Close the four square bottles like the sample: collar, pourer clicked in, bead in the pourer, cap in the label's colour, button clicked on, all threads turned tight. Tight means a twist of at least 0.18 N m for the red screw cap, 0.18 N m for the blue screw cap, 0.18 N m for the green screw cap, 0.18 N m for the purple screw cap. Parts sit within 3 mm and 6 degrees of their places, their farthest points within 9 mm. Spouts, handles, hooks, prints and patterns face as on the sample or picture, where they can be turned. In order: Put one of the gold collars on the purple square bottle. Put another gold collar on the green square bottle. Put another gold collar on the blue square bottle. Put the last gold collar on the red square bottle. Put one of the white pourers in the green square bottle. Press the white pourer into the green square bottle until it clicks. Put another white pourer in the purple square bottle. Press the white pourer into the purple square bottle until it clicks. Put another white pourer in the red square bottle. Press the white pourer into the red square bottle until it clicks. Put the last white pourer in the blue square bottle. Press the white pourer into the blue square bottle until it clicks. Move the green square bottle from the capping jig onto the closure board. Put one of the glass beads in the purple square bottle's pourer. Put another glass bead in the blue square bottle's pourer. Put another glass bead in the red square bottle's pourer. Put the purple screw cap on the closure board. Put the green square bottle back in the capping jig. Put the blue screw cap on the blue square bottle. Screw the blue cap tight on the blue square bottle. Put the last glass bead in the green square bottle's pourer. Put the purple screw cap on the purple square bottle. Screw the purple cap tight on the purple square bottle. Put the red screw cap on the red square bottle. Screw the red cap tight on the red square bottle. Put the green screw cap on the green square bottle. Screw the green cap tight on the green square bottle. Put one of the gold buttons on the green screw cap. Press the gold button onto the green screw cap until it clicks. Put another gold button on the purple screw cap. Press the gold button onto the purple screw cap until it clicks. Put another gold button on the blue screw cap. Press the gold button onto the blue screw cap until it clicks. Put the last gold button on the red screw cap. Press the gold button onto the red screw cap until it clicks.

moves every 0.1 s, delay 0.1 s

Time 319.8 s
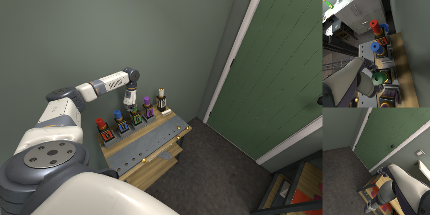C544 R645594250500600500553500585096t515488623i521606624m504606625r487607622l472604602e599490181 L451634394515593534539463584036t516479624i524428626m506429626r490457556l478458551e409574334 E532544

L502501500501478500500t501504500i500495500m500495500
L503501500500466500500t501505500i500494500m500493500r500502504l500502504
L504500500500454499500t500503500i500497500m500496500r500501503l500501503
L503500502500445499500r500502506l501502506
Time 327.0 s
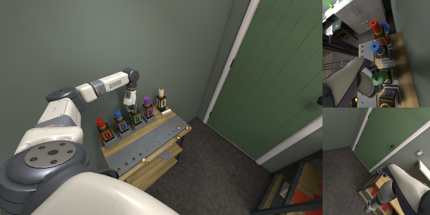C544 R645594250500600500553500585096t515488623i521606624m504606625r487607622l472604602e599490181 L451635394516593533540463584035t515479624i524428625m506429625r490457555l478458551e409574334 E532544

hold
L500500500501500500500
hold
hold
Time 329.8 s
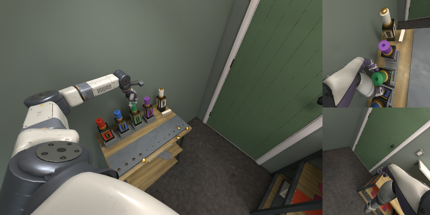C544 R645594250500600500553500585096t515488623i521606624m504606625r487607622l472604602e599490181 L450635395499593462498462407047t515484624i524422626m506422625r490460566l479461559e398572326 E532544

L496500498500440500500e504500504
L498500497500440500500
L498500497500440500500
L499501496500440500500
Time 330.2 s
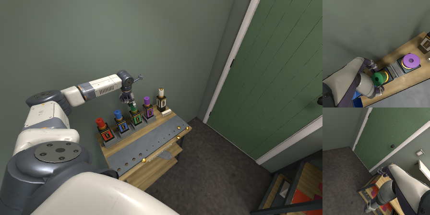C544 R645594250500600500553500585096t515488623i521606624m504606625r487607622l472604602e599490181 L450635395528593475568462437047t515484624i524422626m506422625r490460566l479461559e399572327 E532544

L500501496499441500500
L501500496499441500500
L501500496499442500500
L501500497500449501500
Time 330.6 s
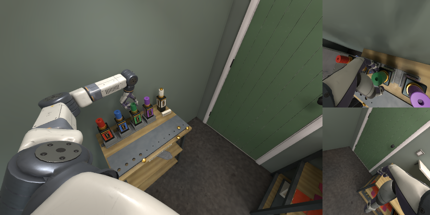C544 R645594250500600500553500585096t515488623i521606624m504606625r487607622l472604602e599490181 L450635394538593504592462510047t515484624i524422626m506422625r490460566l479461559e404577330 E532544

L502500498500459500500
L501500499500476500500
hold
hold
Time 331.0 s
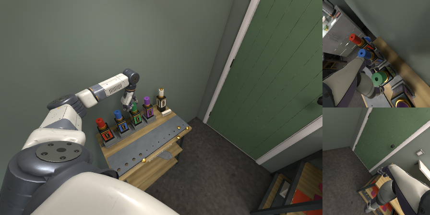C544 R645594250500600500553500585096t515488623i521606624m504606625r487607622l472604602e599490181 L450635394531593521577463552047t515484624i524422626m506422625r490460566l479461559e407580331 E532544

L500500500500500500500
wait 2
L500500500500501500500t500495500i500505500m500505500
L500500500500502500500
Li500506500m500505500e499496501
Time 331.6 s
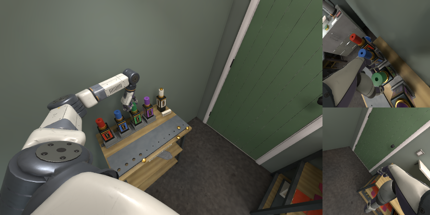C544 R645594250500600500553500585096t515488623i521606624m504606625r487607622l472604602e599490181 L450635394531593521577463552042t515482624i524425626m506424625r490460566l479461559e408581331 E532544

L500500500500502500500t500501500i500506500m500505500
Li500501500m500505500
L500500500500502500500m501505500
Lt500499500i500503499m501500500
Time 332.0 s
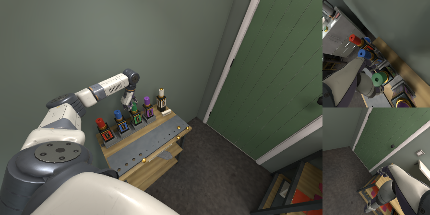C544 R645594250500600500553500585096t515488623i521606624m504606625r487607622l472604602e599490181 L450635394531593520578463550039t515483624i524428626m506430625r490460566l479461559e407580332 E532544

L500500501500504500500t500488498i499508498m500505498r500500499l500500499
L499500502500516500500t501481496i499511498m500508497r500500497l501500497
L499500502500530500500t501484497i499509498m500507497
L499500503500543500500t501482496i499510498m500509497r500500497l501499497
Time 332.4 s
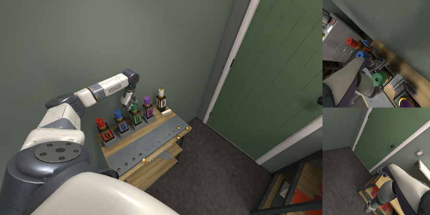C544 R645594250500600500553500585096t515488623i521606624m504606625r487607622l472604602e599490181 L450635394534593515585463537036t516481624i524429625m506430625r490460564l479461558e407579331 E532544

L499500504500552499500t501479495i498511497m499511496r500500497l501500497
L499500504500556499500r500500497l500500498
L500500504500557500500m500511496r500500497l500500498
L502500504500557500500r500500497l500500498
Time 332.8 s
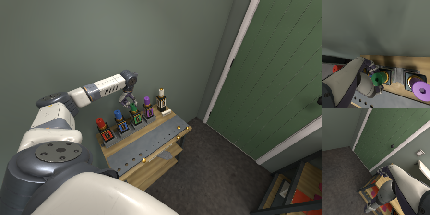C544 R645594250500600500553500585096t515488623i521606624m504606625r487607622l472604602e599490181 L450635395535593488588462471035t515480624i523429625m505430625r490460560l479461554e402576329 E532544

L503500504500557499500
L503500503500557499500r500499498l500499498e491490495
L503500502500556499500t501478495i499512498m500512496
L504500501500557499500t501479496i499511498m500511497
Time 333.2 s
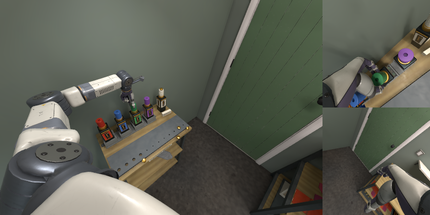C544 R645594250500600500553500585096t515488623i521606624m504606625r487607622l472604602e599490181 L450635395516593466539462416035t515480624i523430625m506430625r491460557l479460552e399573327 E532544

L504500501500557500500m500511496r499499499l500499499
L504500500500557500500
L504500499500557500500
L504500499500556500500r500498499l500499500
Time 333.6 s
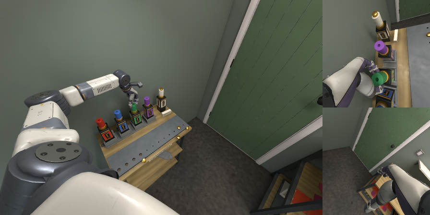C544 R645594250500600500553500585096t515488623i521606624m504606625r487607622l472604602e599490181 L450635396486593465466462414035t515480624i524430625m506430625r490459556l478459551e398572327 E532544

L503500498500558500500
L503500497500557500500
L502500496500556500500e511503509
L501500497500550500500e511502509
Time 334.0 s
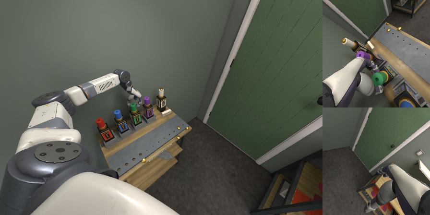C544 R645594250500600500553500585096t515488623i521606624m504606625r487607622l472604602e599490181 L451635395465593486414463465035t515480624i524429625m506430625r490457556l478458551e401574328 E532544

L500500497500541501500
L500500498500533501500
L499500498499528501500
L499500499499525500500t501478495i499512497m500512496
